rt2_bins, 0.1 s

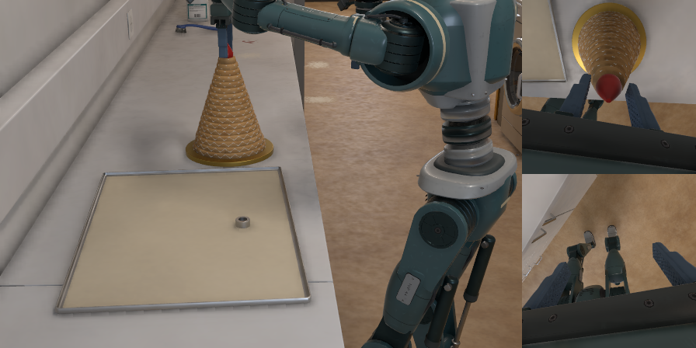R 314 -161 222, 0 0 -100, 0 -100 0, 110. L 571 100 266, 0 0 -100, 41 -91 0, 48. Base. Camera -583 1612 689, 53 -76 -37, -82 -57 -1

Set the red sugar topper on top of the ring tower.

0 128 128 128 128 128 128 0 128 128 128 128 128 128 126 128 128 128
